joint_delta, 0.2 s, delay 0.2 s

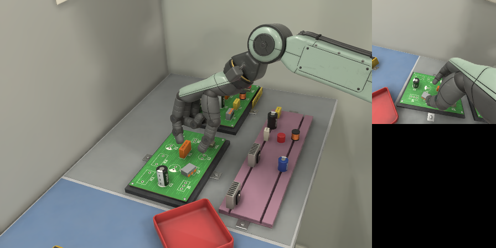R joints 5 -4 103 18 -61 7, 568 52 98, 5 37 -93, 99 -14 0, 23, tips 19 27 149, 20 85 150, 8 52 89, -14 48 79. Torso joints 759. Base. Camera 217 639 603, 43 -71 -56, -87 -48 -7

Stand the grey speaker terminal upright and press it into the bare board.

R427445537323577828501t500500500i500500500m500500500r500500499 B500500500
